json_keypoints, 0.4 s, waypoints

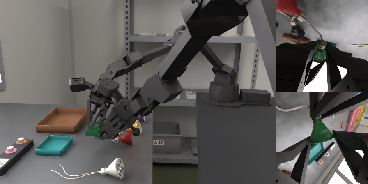R 488 60 75, 13 69 -71, -22 72 66, 49. L 446 69 61, 70 -26 -67, 24 96 -12, 16. Camera 214 706 355, 20 -95 -24, -98 -21 1
{"right": {"points": [472.6, -23.2, 159.6, 495.4, 35.4, 51.8, 480.7, 84.7, 97.3]}, "left": {"points": [362.1, 100.1, 141.5, 450.0, 86.5, 59.0, 441.5, 52.1, 63.3]}}

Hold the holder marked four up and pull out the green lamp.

{"right": {"points": [482.4, -20.4, 165.5, 501.0, 41.2, 60.1, 488.1, 83.4, 98.8]}, "left": {"points": [366.3, 101.4, 145.5, 453.8, 83.1, 64.4, 447.9, 58.3, 67.7]}}
